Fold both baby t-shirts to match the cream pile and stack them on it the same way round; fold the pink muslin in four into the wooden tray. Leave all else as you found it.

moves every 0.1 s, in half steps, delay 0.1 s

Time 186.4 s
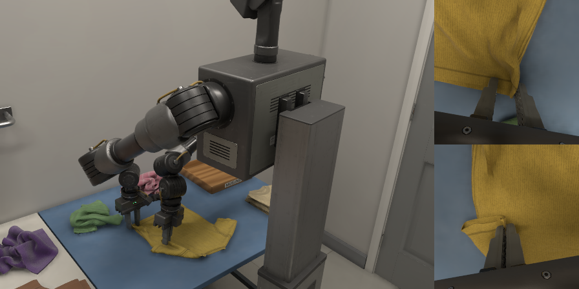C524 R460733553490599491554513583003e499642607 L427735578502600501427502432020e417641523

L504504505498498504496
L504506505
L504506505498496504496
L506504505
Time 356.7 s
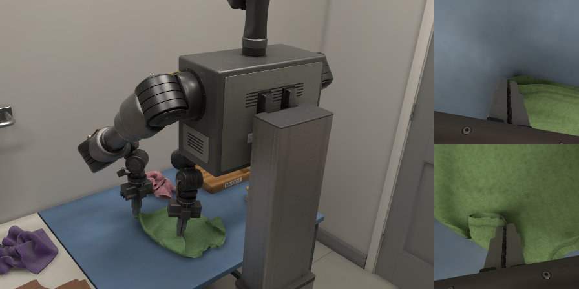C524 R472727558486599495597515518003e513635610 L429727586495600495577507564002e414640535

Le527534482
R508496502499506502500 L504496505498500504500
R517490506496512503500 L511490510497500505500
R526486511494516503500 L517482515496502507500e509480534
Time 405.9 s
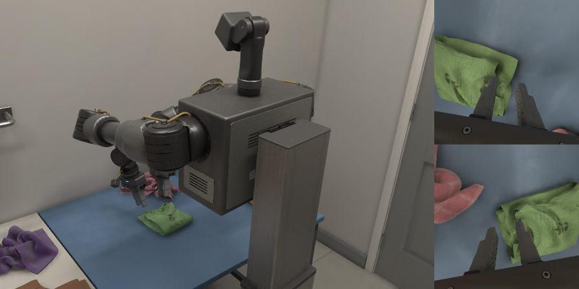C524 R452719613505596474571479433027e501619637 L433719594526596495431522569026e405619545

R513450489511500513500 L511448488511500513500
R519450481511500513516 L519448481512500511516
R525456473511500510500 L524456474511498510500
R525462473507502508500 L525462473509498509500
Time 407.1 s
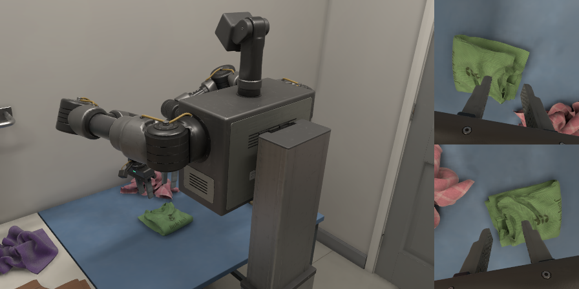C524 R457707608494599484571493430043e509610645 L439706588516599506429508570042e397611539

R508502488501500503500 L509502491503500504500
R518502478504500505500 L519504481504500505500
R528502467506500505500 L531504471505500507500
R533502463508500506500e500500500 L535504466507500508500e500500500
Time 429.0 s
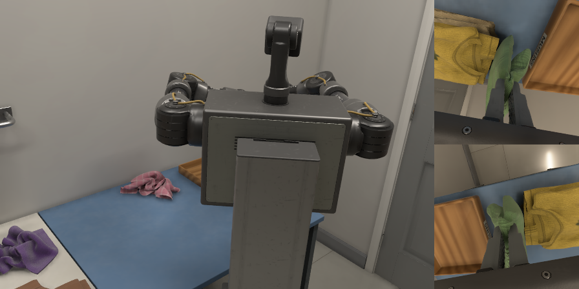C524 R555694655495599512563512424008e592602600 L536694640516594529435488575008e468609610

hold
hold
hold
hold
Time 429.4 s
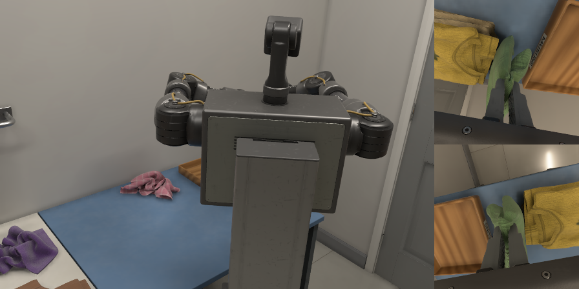C524 R555694655495599511563512424008e592602600 L536694640516594529435488575008e468609610

hold
hold
hold
hold
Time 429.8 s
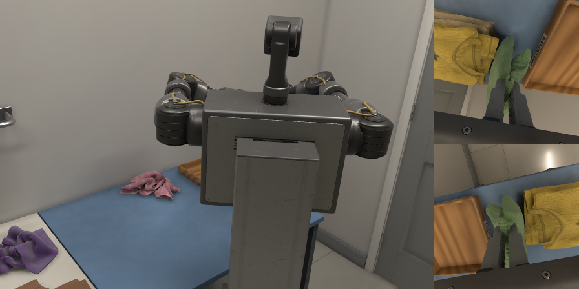C524 R555694655495599511563512424008e592602600 L536694640516594529435488575008e468609610

hold
hold
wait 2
R508492488499500497500 L508492488498502499500e499488502
R517484475497500496500e524470501 L517484475497502496500
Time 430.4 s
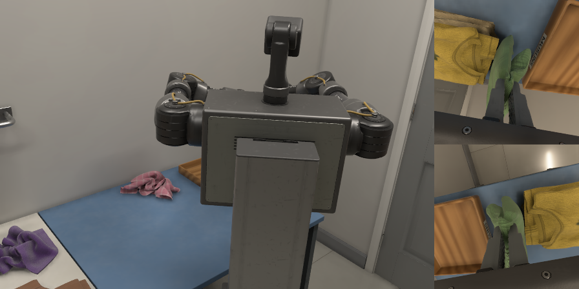C524 R555694655495599511563512424008e593601600 L536694640516594529435488575008e468608610

R526480466497500496500e536464500 L526480464496500495500
R530484464496500498500e543470500 L529484461
R532496460498500499500e552488500 L532494460
R533502463 L533502463
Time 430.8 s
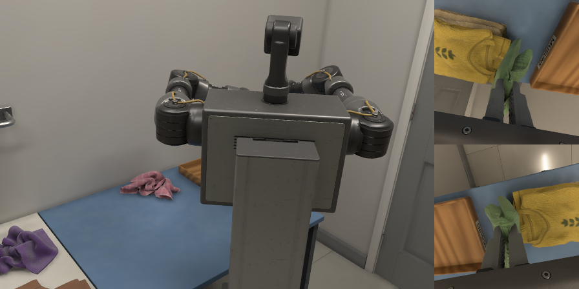C524 R560691648497599510564509424008e601596600 L541691633518595527435491576008e472606610

R533510463504500502500 L531510462503500504500
R530516464504500505500 L530514464504500505500
R529520461506502505500 L531518462506500505500
R530522464506502505500 L530522464506500505500
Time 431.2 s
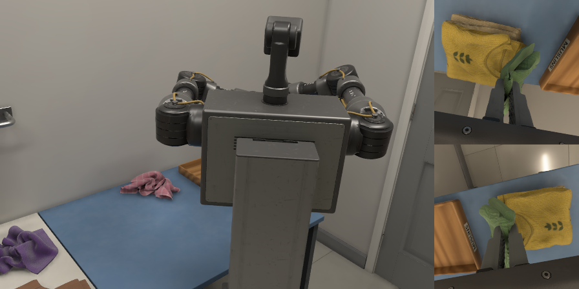C524 R566693641495599512564512424008e614596599 L547693625516594529435488575008e480608609

R529528465506500505500 L527528465508498506500
R528532467508500506500 L526532466508498506500
R525536470510500507500 L525534468510498507500
R525538470509500509500 L525538470510498507500
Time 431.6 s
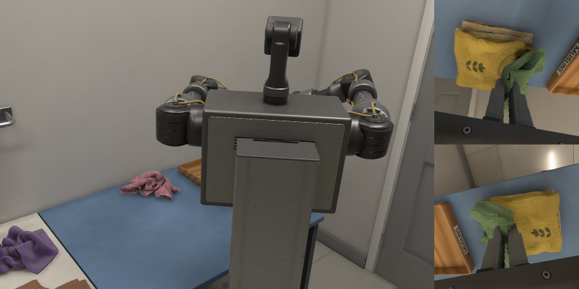C524 R572699634491598517563519424008e626600597 L553699619512593534435481574008e491613607

R523538473511500510500 L521540473512498508500
R519540476512500511500 L519540476512498511500
R516540477514500512500e550534481 L516540477514498512500e570524473
R515538481514498512500 L515536481514496512500
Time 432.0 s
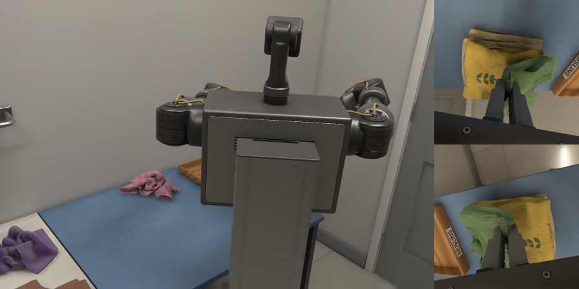C524 R576707629484596525561529426008e637607593 L557707613505591541436471571008e504618603

R515532485514498512500 L513530484512496511500
R511526488512500511500 L511524488512498508500
R505514494 L505514494508500506500
hold
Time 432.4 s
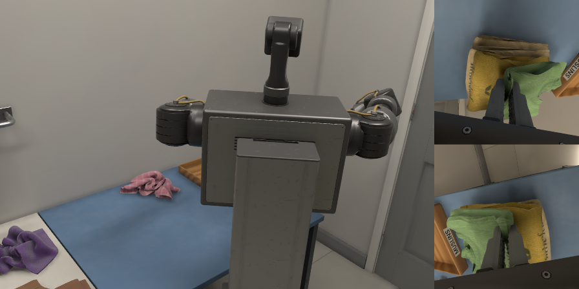C524 R579713626477592533559540430008e644613590 L560713610499587549437461567008e514623598

hold
hold
R500500500 L498500499
hold
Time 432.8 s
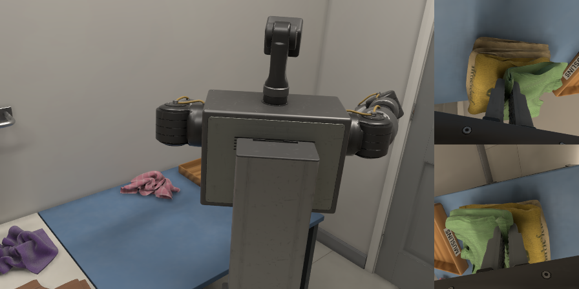C524 R578713626477591533559540430008e644613590 L559713610498587550437460567008e514623598

hold
L499500497
R500500500
hold
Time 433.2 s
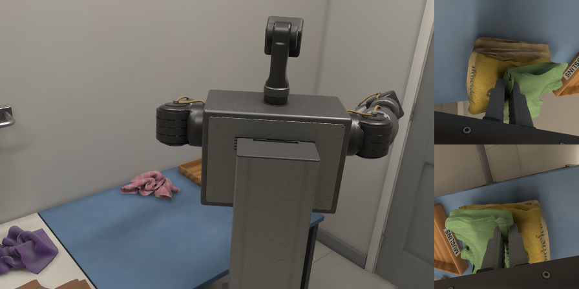C524 R579713626477591533559540430008e644613590 L559713610498587550437460567008e514623598

hold
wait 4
R504502497502500501500 L503502499502498501500
R505504496504500502500 L505504496
R505506494 L507504495504500502500
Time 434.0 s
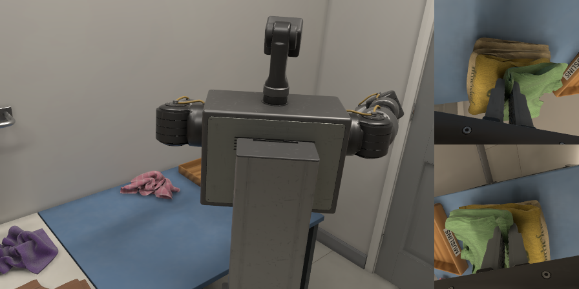C524 R579714626477591534559541430008e645614589 L560714610497586550437460566008e515623597

R505504494504500502500 L507504495
L504504497502500501500
hold
hold
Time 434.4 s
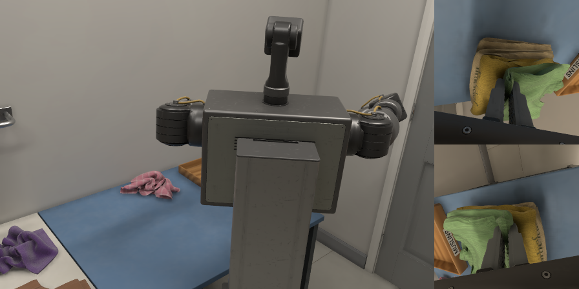C524 R580714625476590535558543431008e647615588 L561714609497586551437458566008e517624596

hold
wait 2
L500498500
R497500501
hold
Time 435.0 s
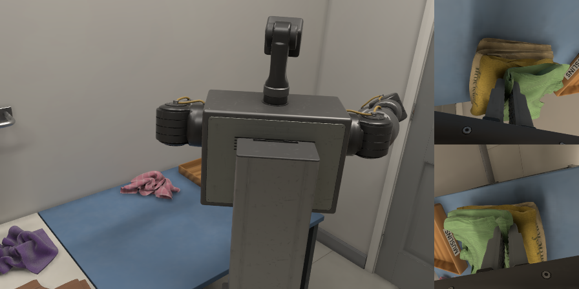C524 R580714625476590535558543431008e647615588 L561714609497586551437458566008e517624596

hold
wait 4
R500498500
R500498500500500500509 L498500499500500500508
hold
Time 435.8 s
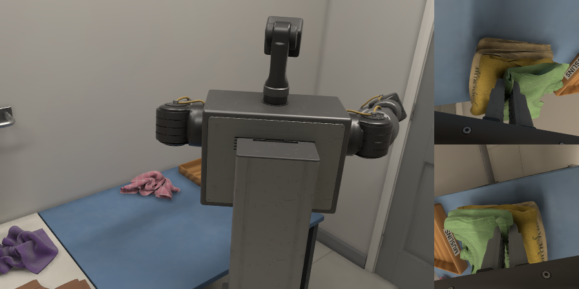C524 R579714625476590535558543431008e646615588 L561714609497586551437458566010e517624596

R501500498497500501500
hold
R503498499500500500516 L502498496500500500516
R502498496 L503498495
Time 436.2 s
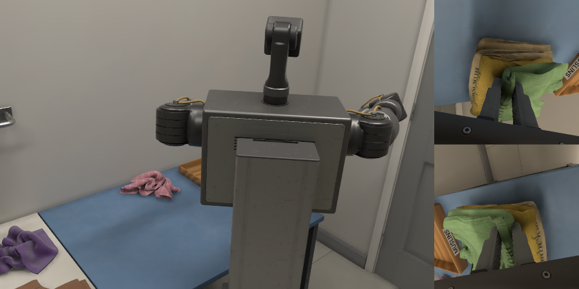C524 R580714625475591534558542430031e647614588 L561714609497586551437458566030e517624596

R504498493 L505498494
R508496488 L507496490498500499500
R512494486498500499500 L512494486
R515492483496500498500 L514492482496500498500
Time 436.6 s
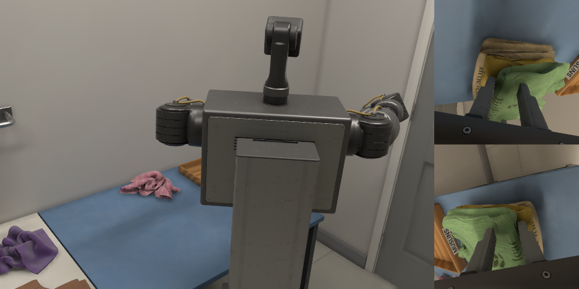C524 R581713623476591534558542431033e648614587 L562714607497586551437459566032e518624595

R517490480496500495500 L517490480497500496500
R518488478496502495500 L518486478496502495500e510482498
R515484479494500495500 L518484478494502495500e512472499
R515480479490500493500 L515480481490502493500e505466503
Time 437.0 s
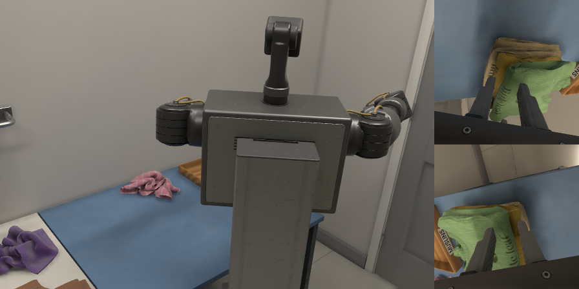C524 R585711619478592531559538429033e650611586 L566711603500588548436463568032e520621595

R514474482489500490500 L514474482488502492500e489468512
R512466486486500488500 L512464486488502489500
R505458491484500487500 L503458490486502488500e465464525
R492444498483500489500 L490444497483502489500e452442532
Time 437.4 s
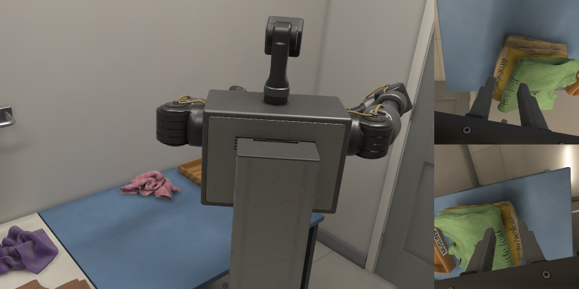C524 R587705616485596523562527426033e647603588 L568704600507591540435473571032e517614598

R480438503482500491500 L477438501482502491500e442434533
R476436508482500491500 L470438502481502493500e436442532
R476448508486500493500e469466511 L472450501485502494500e442458524
R485470503e474470507 L483470502
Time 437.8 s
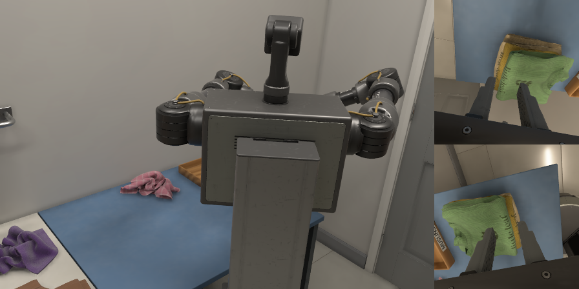C524 R583693617491599512563515424033e639593592 L563693600512595529435485575032e505603604

hold
L503500499
R503502499499500502500
hold
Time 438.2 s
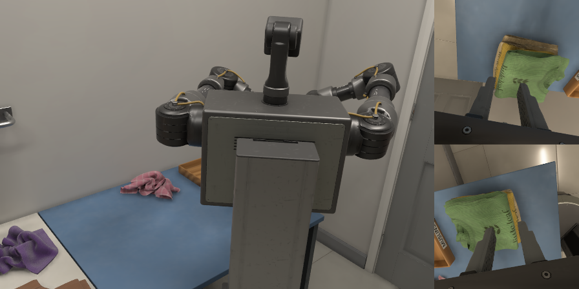C524 R583691617491599511563514423033e638590592 L563691600512595528435486575032e504602604

hold
hold
B501500502
B503500509
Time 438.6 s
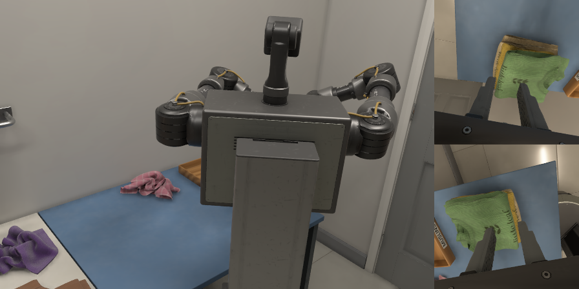C524 R582691617491599511563514423033e638591592 L562692600512595528435486575032e504602604

B508500523
L497500501 B514500539
B519501552
R492502507 L492502507 B523501562
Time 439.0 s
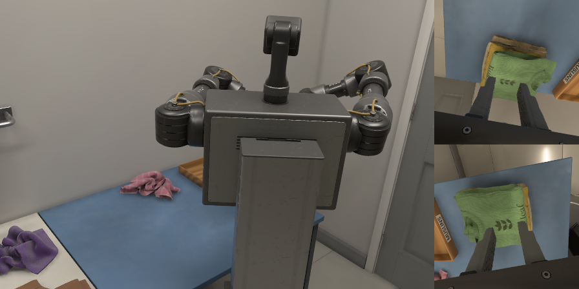C524 R571691626490599510570514430033e628591606 L552691607509595530428486568032e494602606

B526502571
B528502575
B529502578
B528502574
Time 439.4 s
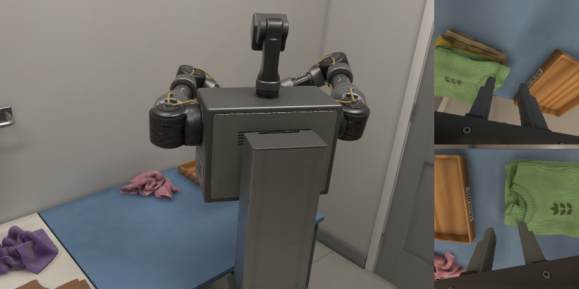C524 R541692642488599507583514446033e601591635 L526692620503595531415486551032e470602606

B527502572
B524502565
B521501557
B516501543
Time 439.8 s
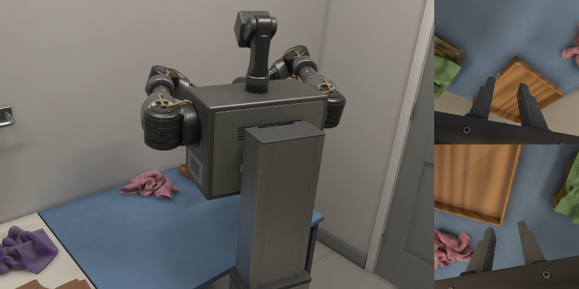C524 R511692651487599505592514463033e572591655 L502692626497595531407486534032e449602601

R504498497 L504498497 B511501529
B506500516
R508498497 L507498499
hold
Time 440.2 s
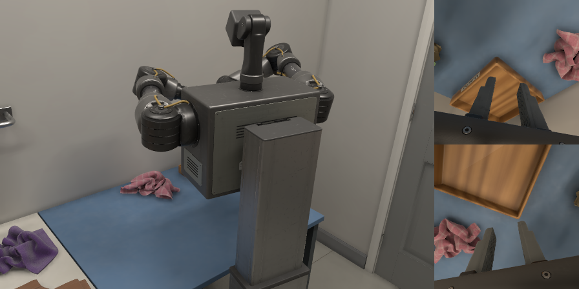C524 R503692652487599504594514468033e564591660 L495692627496595531405486529032e443602599

hold
hold
hold
R490502493500508500500 L474502498499506502500
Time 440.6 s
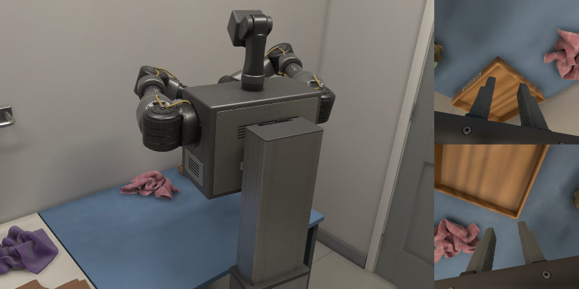C524 R504691652487599504594514468033e564591660 L495691627495595531405486529032e444602599

R483504485500514500500 L452502493496512503500
R474508476497520501500 L430502491495516502500
R467508472497524501500 L417502491495518502500
R465508471497526501500 L406504490495520502500
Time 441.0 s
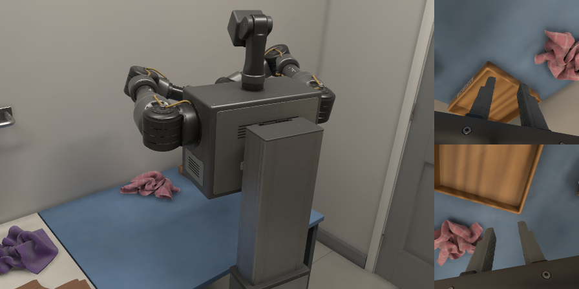C524 R499693648487599505589514456033e559593659 L483692626497596528409486539032e431601596

R464510470500528500500 L400504489494522503500e408494459
R463512467497530501500 L398504488494524503500e408490452
R462512465497532501500 L397504490495526504500e410488447
R463510467497532501500 L399506491495526504500
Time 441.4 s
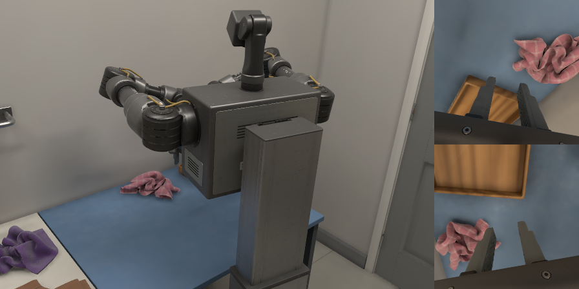C524 R492695641487599506578514439033e550596657 L463693624499597525417485554032e412600586

R464512470499532502512 L403506493495526504497
R465514471498532504500 L410506496495526504497
R471514474498530504500 L417506500497524505500
R473516475496530503500 L426510504498524508500
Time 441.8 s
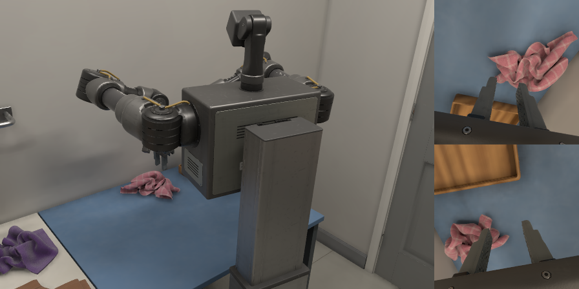C524 R485698635487599507562514423045e542600654 L444694623500597522428485568029e399600576

R473516477495532504500e469516486 L431512507497524510500
R473520479495534504500e472522488 L433518508496526512500e482496482
R473524479495534504500e476526490 L432522510498528512500
R473526479495536506500 L434526511497528514500
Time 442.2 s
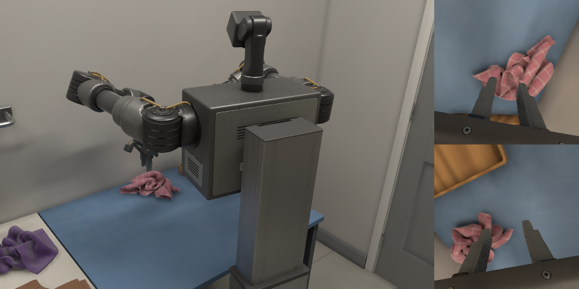C524 R479702631486599507543513410045e536604652 L430697625497598521443481580029e395600572

R473530479495536506500 L434530511496528516500
R473528482495536506500 L436530514495528518500
R473528482495534506500 L439532514494528517500
R475526483495534506500 L444532512494526517500
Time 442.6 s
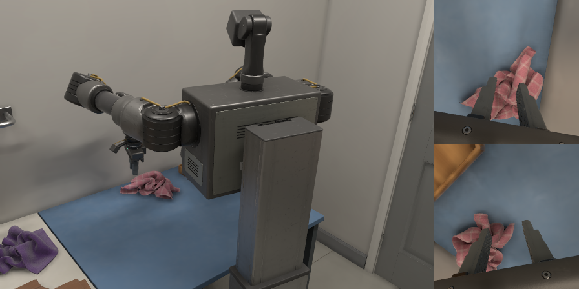C524 R474707627484598507518510402045e532612649 L417704627490598518462479590029e395602572

R477526484495532506500 L447532511494524515500
R481524485495528506500 L453528512495522513500
R482522486495524506500e499518497 L459524510494520512500e506524505
R487516491495520504500e493516492 L467520508494516511500e502524505
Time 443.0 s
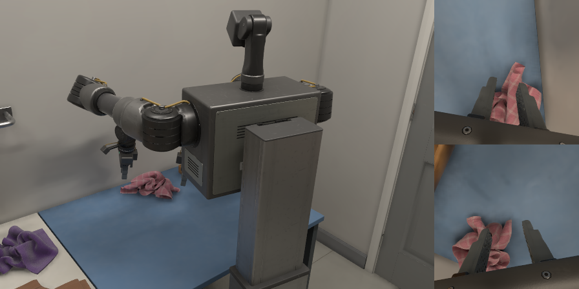C524 R469712624482598507498507400045e530618647 L407710630484597516479480596029e397606574

R488512492496516503500 L473516504495512509500
R494508495497510501500 L485508503
hold
L500500500500502500500
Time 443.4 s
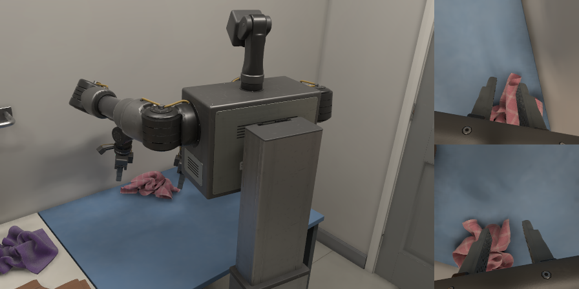C524 R468714623481598506490505401045e529620646 L404712630481597515485482597029e397608575

hold
L500498500500500500500
R501498503500496500500 L505498498501496498500
R500496509501488498500 L513498496504488497500
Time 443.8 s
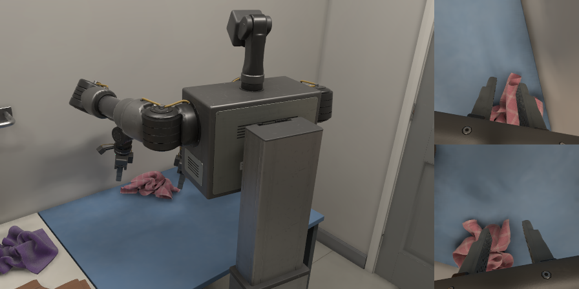C524 R468714623481598506491504401045e529620647 L404712630481597515485482597029e397608574

R501494516501480498500 L522498491505482494500
R502494521502474496500 L530496491506478492500
R505494525502470496500 L532494490505474491500
R504492527502468496500 L535494489506472489500
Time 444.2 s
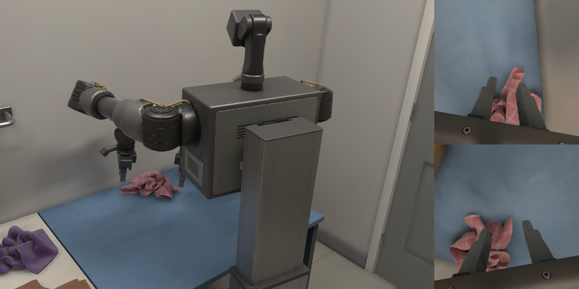C524 R468713627482598504508506400045e530617648 L409711628483597516470479593029e396609573

R503492529501466498500 L538494488506470489500
R502492530499464497500 L538494488508468488500
R502492530499462497500 L540494487506468488500
R502492530501462498500e498476504 L542496488506466488500
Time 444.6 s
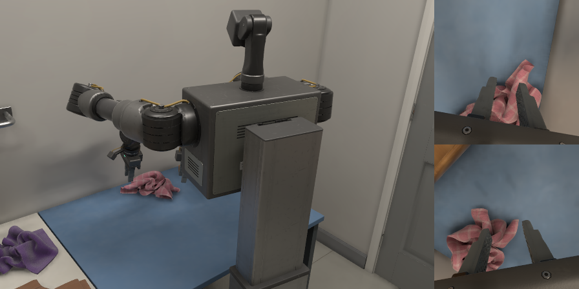C524 R469712633484599500532505405045e532614649 L417710626487598518449478583029e395610572

R501492530501462498500 L542496488505466487500e500502500
R500494527501462498500 L541496490504468488500e500504500
R496494525501462498486 L540494492506470489500e502506501
R496498521499464497500 L542500492504470488500e504514502
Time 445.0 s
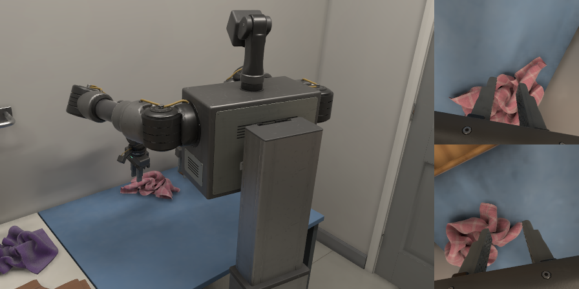C524 R469710639485599496556505417045e531610649 L425709624491598519429480568029e395612572

R493498519499464497500 L539500495503472490500e506510505
R492502516499464497500 L539504495503474490500e512510511
R490508515499464497500 L542508497503474490500e514516512
R490512515499462497500 L545514501501472489500
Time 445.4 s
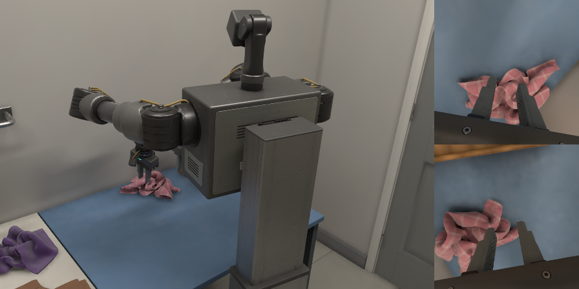C524 R467711642489599492575503434031e527608647 L433710623494598520416485553029e397614573

R489516517498460499500 L546518503501472489500
R489520517498460499500 L546522503501472489500
R491522518498460499500e474526480 L547524504500474491500
R490524515496462498500e473534475 L547526504500474491500
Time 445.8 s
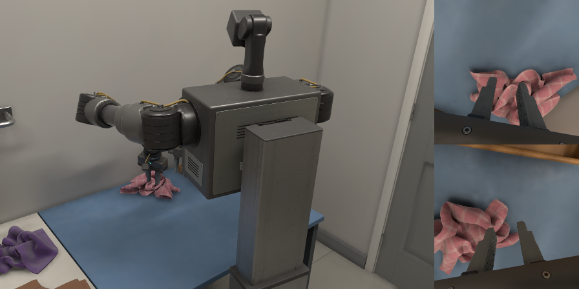C524 R465715646493599488590501457031e522611643 L442714624498598519407491536029e401620576

R490526515496462500500e474540473 L545526505500474491500
R491526513496464500500e469540468 L543528504500476491500
R492522512497468501500e469538468 L538524504500480491500
R493520510497472501500e468534466 L537524503501482494500
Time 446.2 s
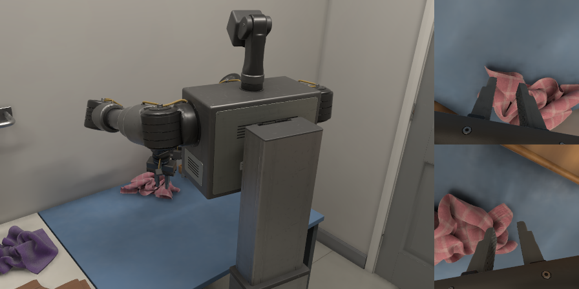C524 R463720649497599483598500481031e516619637 L451719625500598519402496520029e406626579

R494518508498476499500e469530464 L530518502501484494500
R495516506498480499500 L526516502500486496500
R495508506498486499500 L514510503499490497500
L508504502
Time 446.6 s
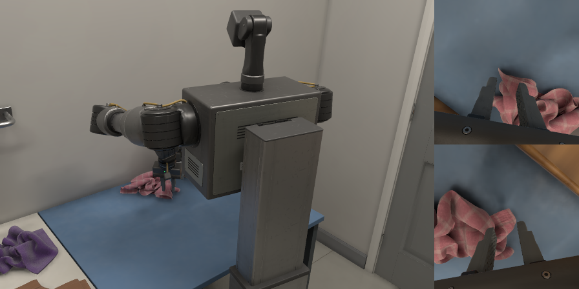C524 R462722650500598481600500495031e510624630 L456723625501598519400500510029e409630580

hold
hold
R501502498504498502500 L500502500502492501511
R501504498505496503500 L500504500504484500500
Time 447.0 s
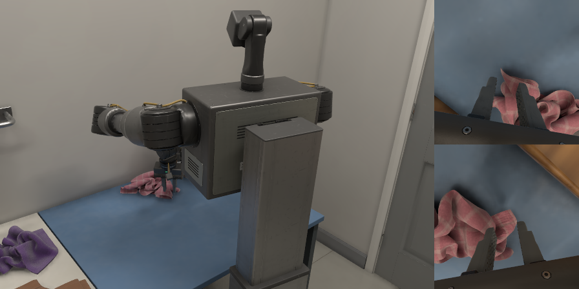C524 R462723650499598482600500496031e510624630 L456723625501598519400500507031e410630580

R501504498508496502500 L502506501504476500500
R501504498509494500500 L502506501506472501500
R502506496511494501500 L504508502506468501500
R502506496511494501500e505502507 L502510501506466501500
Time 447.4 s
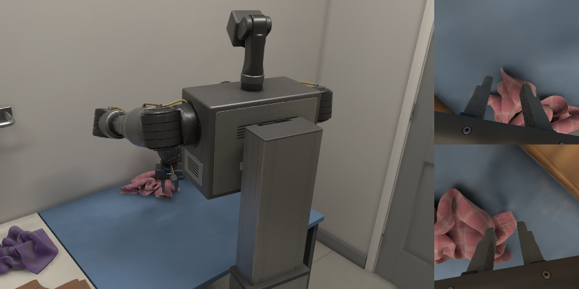C524 R462724650499599488600501500031e512623632 L457724625497597523401499489040e411633580

R502506496511494501500 L502510501506468501500
R502508496509494500500 L502512501506472501500
R502508496507496499500 L502514501504480500500
R499508497e501514494 L503514504504486500500
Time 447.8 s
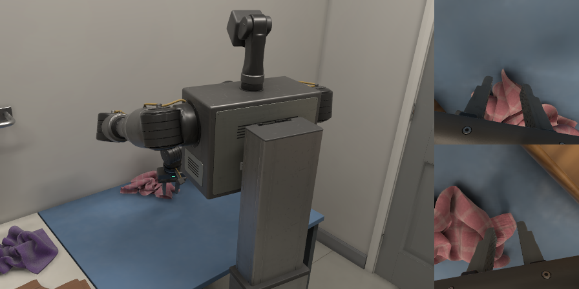C524 R462725649499600494600501504031e513623633 L457727626492596525405500470040e413637580

R499510497503498499500e499518493 L500520504
R501510498e500518496 L500526504e507510499
R501510498e501514494 L497528505
R501512498e499516493 L499524506500500500488
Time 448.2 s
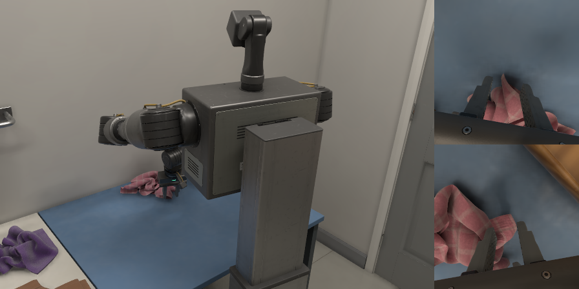C524 R462727649500600495600501505031e513626632 L457731627491596526406500467040e415639580

R501514498 L499516502
R500514496 L500506500500500500474
R499516497
R499514497 L500500500500500500493
